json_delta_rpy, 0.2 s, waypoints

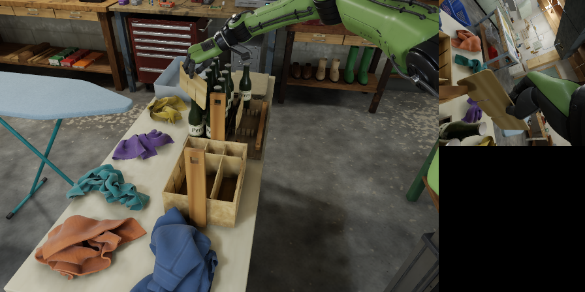R 470 -712 342, 34 -41 -85, 91 37 18, 0, tips 15 39 124, 24 53 126, 7 54 125, -10 42 56. Base. Camera 516 248 773, -11 -78 -61, -99 14 1

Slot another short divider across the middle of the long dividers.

{"arm": {"position": {"x": 7.9, "y": 45.3, "z": -18.5}, "rotation": {"roll": 0.4, "pitch": 1.4, "yaw": 9.0}, "thumb": {"thumb_x": 1.9, "thumb_y": 13.2, "thumb_z": -4.8}, "index": {"index_x": -2.0, "index_y": -8.3, "index_z": -3.2}, "middle": {"middle_x": -0.7, "middle_y": -5.6, "middle_z": -2.6}, "ring": {"ring_x": 0.0, "ring_y": 0.0, "ring_z": -0.1}}}
